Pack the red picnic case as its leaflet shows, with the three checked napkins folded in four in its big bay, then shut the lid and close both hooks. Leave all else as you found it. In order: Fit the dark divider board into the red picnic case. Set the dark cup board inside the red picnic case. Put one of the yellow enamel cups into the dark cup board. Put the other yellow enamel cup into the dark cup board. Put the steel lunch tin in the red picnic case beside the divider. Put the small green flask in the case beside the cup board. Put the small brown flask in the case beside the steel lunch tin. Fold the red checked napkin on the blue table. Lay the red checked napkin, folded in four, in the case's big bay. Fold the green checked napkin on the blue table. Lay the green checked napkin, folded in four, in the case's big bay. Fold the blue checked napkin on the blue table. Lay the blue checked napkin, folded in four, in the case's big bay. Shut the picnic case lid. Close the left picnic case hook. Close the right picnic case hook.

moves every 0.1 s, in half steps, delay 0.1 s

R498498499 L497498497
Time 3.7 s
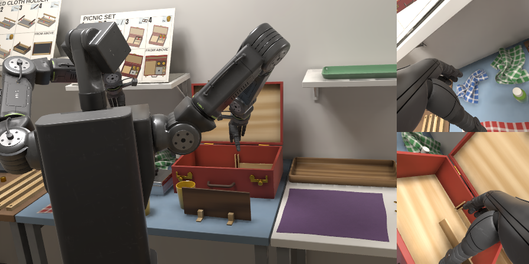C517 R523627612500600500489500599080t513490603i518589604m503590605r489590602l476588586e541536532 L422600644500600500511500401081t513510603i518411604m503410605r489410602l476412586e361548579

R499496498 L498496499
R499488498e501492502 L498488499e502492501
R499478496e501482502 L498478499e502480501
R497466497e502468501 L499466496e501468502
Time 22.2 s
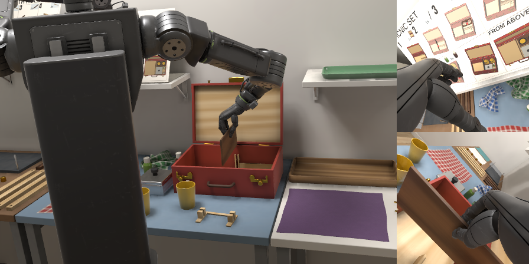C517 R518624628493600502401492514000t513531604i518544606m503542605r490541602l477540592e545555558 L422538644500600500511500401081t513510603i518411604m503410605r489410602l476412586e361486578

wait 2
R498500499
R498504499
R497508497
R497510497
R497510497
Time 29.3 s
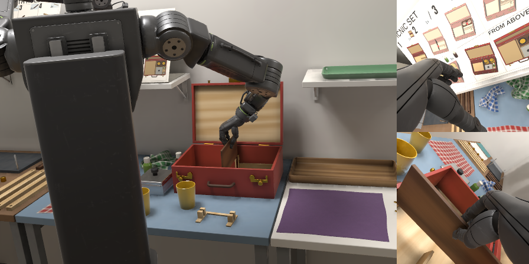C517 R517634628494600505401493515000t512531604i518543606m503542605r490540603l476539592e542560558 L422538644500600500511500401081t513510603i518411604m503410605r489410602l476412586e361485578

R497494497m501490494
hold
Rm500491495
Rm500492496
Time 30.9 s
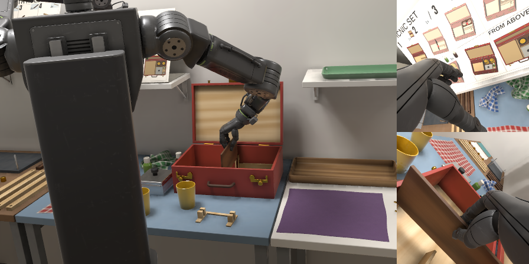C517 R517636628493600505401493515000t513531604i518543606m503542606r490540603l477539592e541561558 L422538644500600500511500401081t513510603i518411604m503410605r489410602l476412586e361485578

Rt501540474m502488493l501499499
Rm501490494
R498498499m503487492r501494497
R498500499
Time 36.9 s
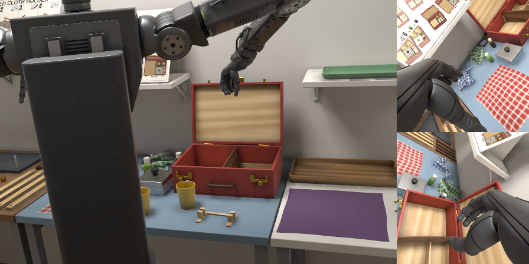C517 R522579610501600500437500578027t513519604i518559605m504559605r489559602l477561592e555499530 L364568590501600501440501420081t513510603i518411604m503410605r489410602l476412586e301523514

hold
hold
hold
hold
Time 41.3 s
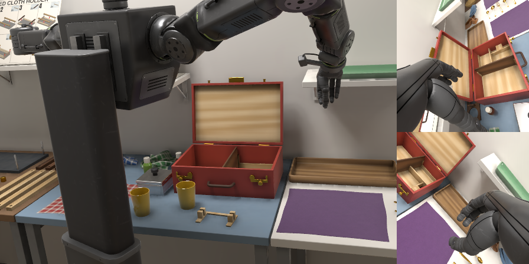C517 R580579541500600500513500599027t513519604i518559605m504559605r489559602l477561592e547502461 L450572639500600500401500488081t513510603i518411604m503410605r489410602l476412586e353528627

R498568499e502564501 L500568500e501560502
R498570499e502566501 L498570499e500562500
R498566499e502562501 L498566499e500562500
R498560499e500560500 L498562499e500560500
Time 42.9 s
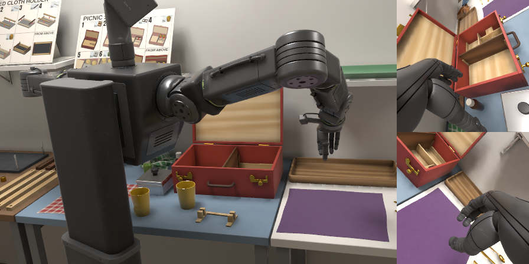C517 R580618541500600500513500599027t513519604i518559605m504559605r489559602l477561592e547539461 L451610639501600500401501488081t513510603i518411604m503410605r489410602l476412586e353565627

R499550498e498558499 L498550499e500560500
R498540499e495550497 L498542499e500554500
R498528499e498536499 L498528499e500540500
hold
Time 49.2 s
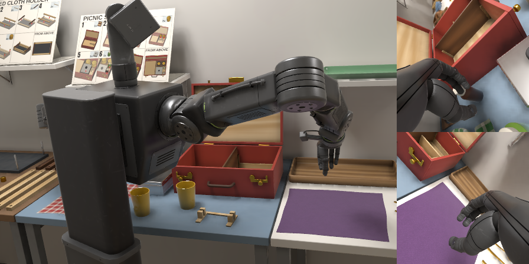C517 R580627541500600500513500599027t513519604i518559605m504559605r489559602l477561592e546548461 L454641654503599514402500518026t513481604i520442605m505442605r492466556l482467550e361593631

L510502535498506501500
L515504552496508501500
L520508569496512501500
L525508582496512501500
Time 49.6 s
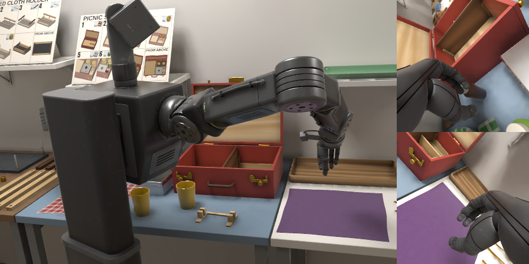C517 R580627541500600500513500599027t513519604i518559605m504559605r489559602l477561592e546548461 L456641659503599512402500521026t513481604i520442605m505442605r492466556l482467550e366598633

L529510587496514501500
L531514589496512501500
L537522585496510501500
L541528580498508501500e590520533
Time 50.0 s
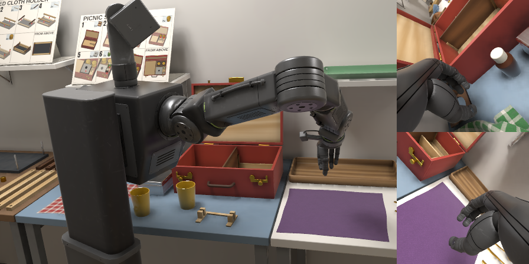C517 R580627541500600500513500599027t513519604i518559605m504559605r489559602l477561592e546548461 L460643673503600509404500528026t513481604i520442605m505442605r492466556l482467550e378606637

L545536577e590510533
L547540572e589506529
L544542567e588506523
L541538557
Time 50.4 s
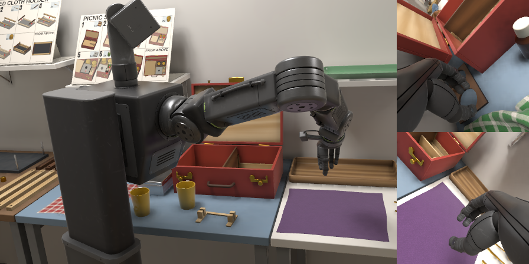C517 R580627541500600500513500599027t513519604i518559605m504559605r489559602l477561592e546548461 L467649685503600507405501531026t513481604i520442605m505442605r492466556l482467550e392607642

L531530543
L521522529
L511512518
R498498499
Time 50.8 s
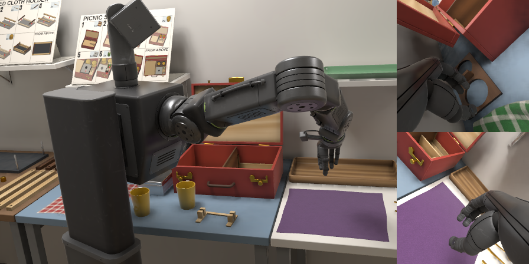C517 R580627541500600500513500599027t513519604i518559605m504559605r489559602l477561592e546548461 L473654691503600508405500531026t513481604i520442605m505442605r492466556l482467550e401608643

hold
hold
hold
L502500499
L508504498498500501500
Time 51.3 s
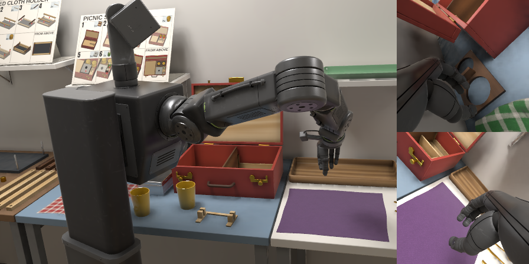C517 R580627541500600500513500599027t513519604i518559605m504559605r489559602l477561592e546548461 L473654692503600508405500531026t513481604i520442605m505442605r492466556l482467550e402608643

L517508495
L528514490496500501500
L540516487496500501500
L549518484496500501500
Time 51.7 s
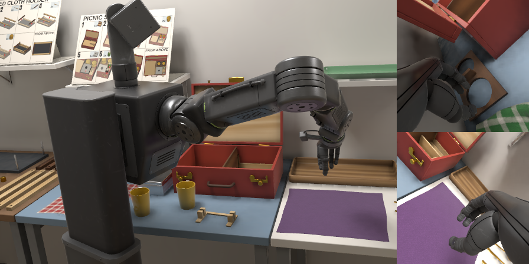C517 R580627541500600500513500599027t513519604i518559605m504559605r489559602l477561592e546548461 L476656692502600507405500531026t513481604i520442605m505442605r492466556l482467550e405609643

L553514483496500501500
L557508482
L555508480
L549514482
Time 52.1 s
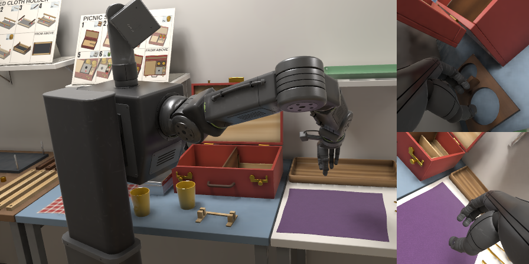C517 R580627541500600500513500599027t513519604i518559605m504559605r489559602l477561592e546548461 L484658689502600505405500531026t513481604i520442605m505442605r492466556l482467550e413609643

L535526486
L520538490i501496501
L507544496i501493502m500498501
L501546498i501489503m500495502
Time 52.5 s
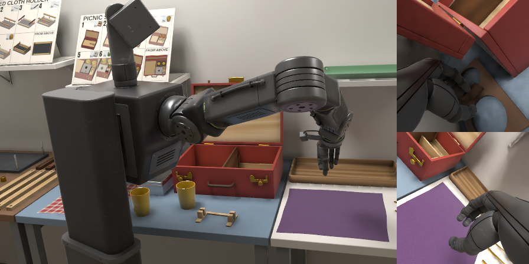C517 R580626540500600500513500599027t513519604i518559605m504559605r489559602l477561592e547548461 L490659687503600505405501530020t513481604i519450602m505446603r492466556l482467550e417610642

L499504504500500500500i502485504m500492503
L497502505i502482506m500489504
Li502479506m501488505
Li502480505m501490504
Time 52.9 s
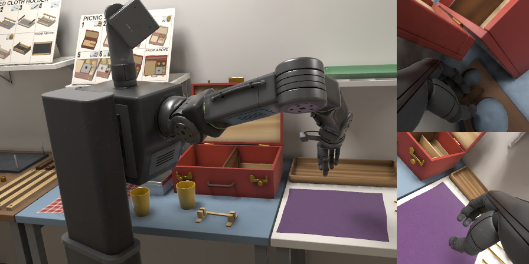C517 R580627541500600500513500599027t513519604i518559605m504559605r489559602l477561592e547548461 L491659687504600505405502530023t513481604i519448603m505443604r492466556l482467550e417610643

Li502481503
Li502483502
L498510499m500499500
L496508501t500499500i501492500m500502500
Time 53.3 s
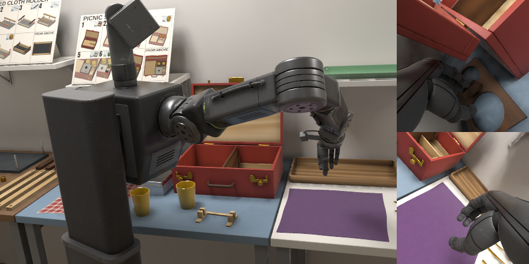C517 R580627541500600500513500599027t513519604i518559605m504559605r489559602l477561592e547548461 L491658687504600505405502530035t513481604i521431607m506436607r492466556l482467550e417610643

L494504502i499509499m500502501
L492500500i499513498m499502500
L494500500m499503500
Li499505499m499504500
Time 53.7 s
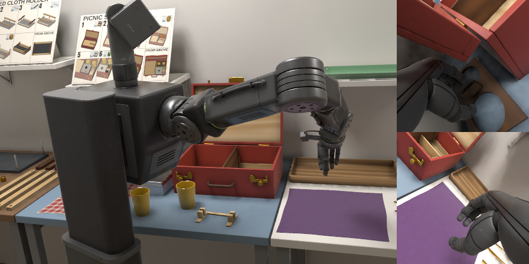C517 R580627541500600500513500599027t513519604i518559605m504559605r489559602l477561592e546548461 L491658687504600505405502531030t513480604i521438606m505438606r492466556l482467550e417610643

L496498499m500503500
Li499503500
Li500501500
hold
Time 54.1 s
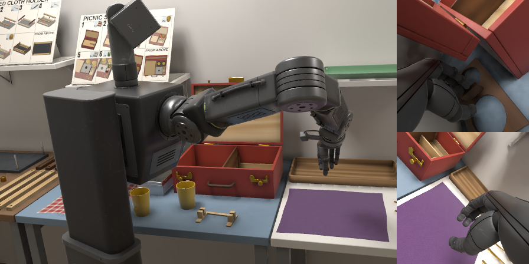C517 R580627541500600500513500599027t513519604i518559605m504559605r489559602l477561592e546548461 L491658687503600505405501530026t513480604i520441605m505442606r492466556l482467550e416610643

hold
L499498498
L501498498
L507498496501500502500
L510496493
L514500492499500504500
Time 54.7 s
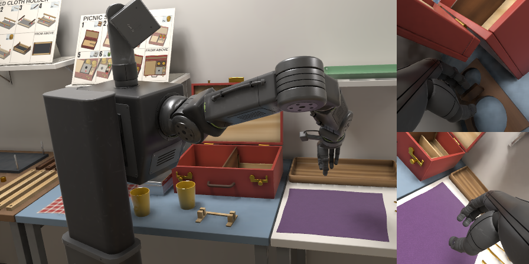C517 R580627541500600500513500599027t513519604i518559605m504559605r489559602l477561592e546548461 L491658687503600505405501530026t513480604i520441605m505442606r492466556l482467550e417610643

L512508492
L509518493
L503524497
L499528498
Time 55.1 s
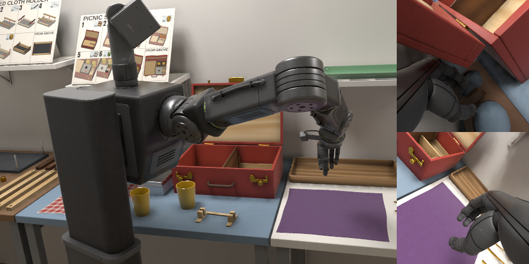C517 R580627541500600500513500599027t513519604i518559605m504559605r489559602l477561592e546548461 L493659686501600505405499530026t513480604i520441605m505442606r492466556l482467550e419610642

L498526499
L498522499
L498514499
L498508499
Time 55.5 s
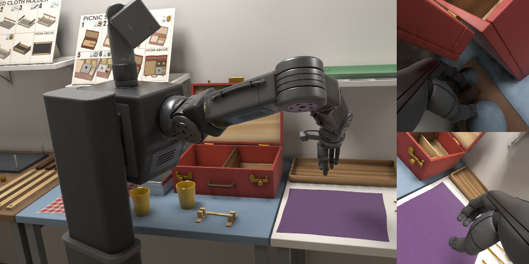C517 R580627541500600500513500599027t513519604i518559605m504559605r489559602l477561592e546548461 L493664686501600504405499530026t513480604i520441605m505442606r492466556l482467550e421611641

hold
hold
hold
Lt500501500m500501499
Lt500496500i500505500m500506499
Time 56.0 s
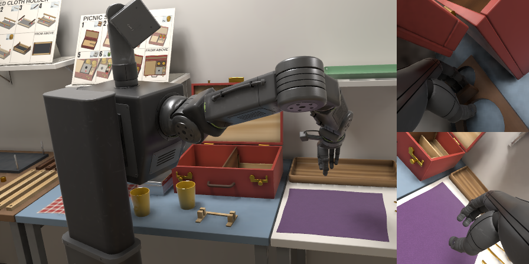C517 R580627541500600500513500599027t513519604i518559605m504559605r489559602l477561592e546548461 L493664686501600505405499530026t513480604i520441605m505442605r492466556l482467550e421611641

Lm500505500
Li500505500m500504500
Lt500497500i500505500m500504500
Lt500497500i500505500m500505500
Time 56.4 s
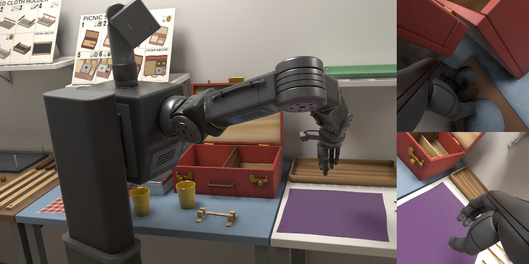C517 R580627541500600500513500599027t513519604i518559605m504559605r489559602l477561592e546548461 L493664686501600505405499530016t513476604i520447605m505448605r492466556l482467550e421611641

Lt500497500i500505500m500505500
Lt500496500i500506500m500505500
Lt500496500i500506500m500505500
Lt500496500i500506500m500505500
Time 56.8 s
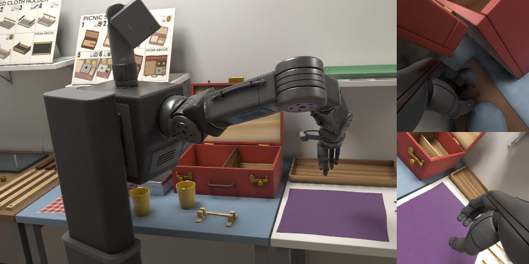C517 R580627541500600500513500599027t513519604i518559605m504559605r489559602l477561592e546548461 L493664686501600505405499530006t513472604i520454606m505453606r492466556l482467550e421611641

Lt500499499i499502499m500501499
Lt501490496i498505497m500503497r500500498
Lt502482493i498508495m499506495l501500498
Lt502478492i498509495m499508496r500500497
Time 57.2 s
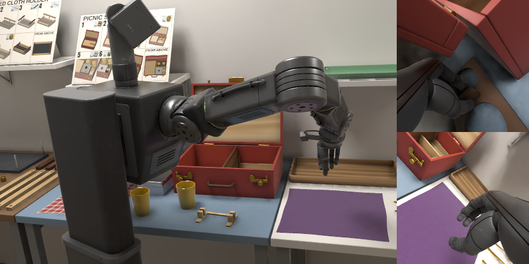C517 R580627541500600500513500599027t513519604i518559605m504559605r489559602l477561592e546548461 L493664686501600505405499530004t513471604i520455606m505455604r492466554l482467549e421611641

Lt502480492
Lr500500498l500500498
Lt502482493m500509496r500500498
Li498511496r500500498l500500498
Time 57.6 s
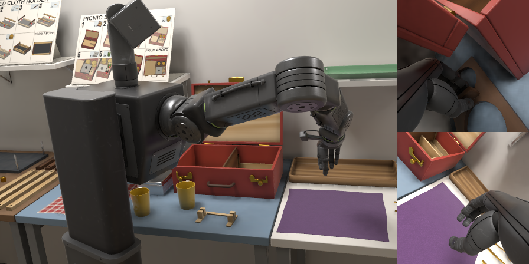C517 R580627541500600500513500599027t513519604i518559605m504559605r489559602l477561592e546548461 L493664686501600505405499530003t513470604i520455605m505454605r492466552l482467547e421611641

hold
Lr500500498l501499498
hold
Lt502481492i496509495r500500498l500499498
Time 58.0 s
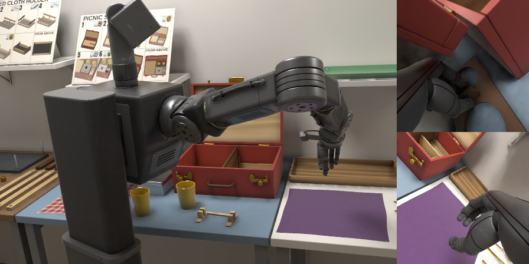C517 R580627541500600500513500599027t513519604i518559605m504559605r489559602l477561592e546548461 L493664686501600505405499530003t513471604i521456606m506455605r492467550l483466545e421611641

L498496501
L498490501
L498480501i498510496r499499499l500499499
L497466503
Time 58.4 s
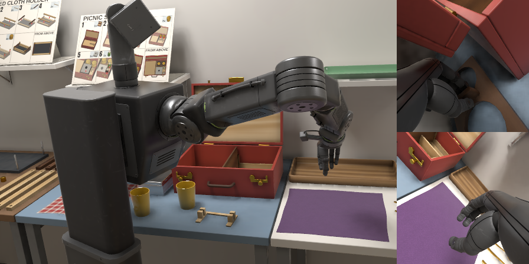C517 R580627541500600500513500599027t513519604i518559605m504559605r489559602l477561592e546548461 L494663686501600505405499530003t513470604i520455605m506455605r492466548l482466543e421611641

L489456505
L478448510
L464450512t503482493m499509495r500499499
L454454515e460478513
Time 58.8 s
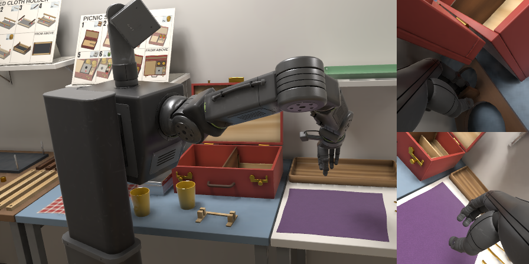C517 R580627541500600500513500599027t513519604i518559605m504559605r489559602l477561592e546548461 L491657688501600505405499530003t513470604i521455605m506454605r491465548l482465543e418609643

L444462516e452474514
L438470517e449476512
L436478516e451480510
L434482517e452482505
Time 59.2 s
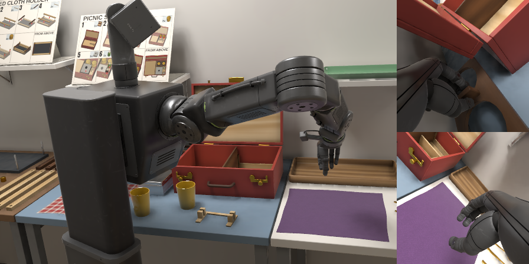C517 R580627541500600500513500599027t513519604i518559605m504559605r489559602l477561592e546548461 L483652690501600505405499530003t514470604i521455605m506455605r492465547l482465543e410605645

L432484517e454480505
L432484517e455480504
L436486516e459482503
L440488517e463482502
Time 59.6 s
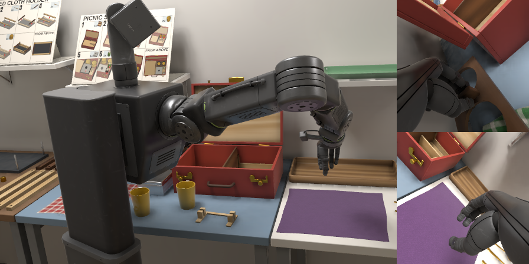C517 R580627541500600500513500599027t513519604i518559605m504559605r489559602l477561592e546547461 L473649693501600505405499530003t514470604i521455605m506455605r492465547l482465543e402603646

L452490514e471482502
L463492508e478484502
L476494505e485488500
hold
